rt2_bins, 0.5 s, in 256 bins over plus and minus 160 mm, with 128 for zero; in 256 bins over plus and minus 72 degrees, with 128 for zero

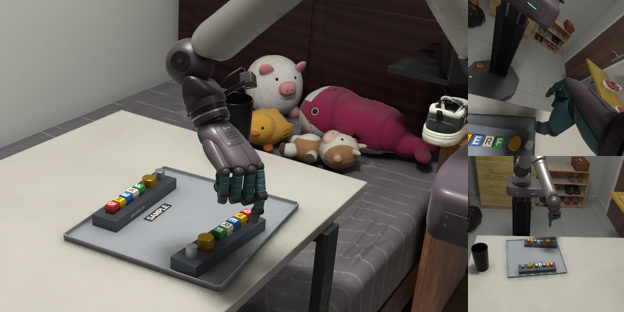R 423 211 141, 0 0 -100, -97 26 0, 40, tips 15 9 124, 15 84 125, 6 44 74, -10 40 66, -21 39 59. Base. Camera -109 1058 675, 49 -77 -41, -83 -56 5

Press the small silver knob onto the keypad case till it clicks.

1 128 128 128 128 128 128 149 128 128 128 128 128 128 128 128 128 128 128 128 128 128 128 128 128 128
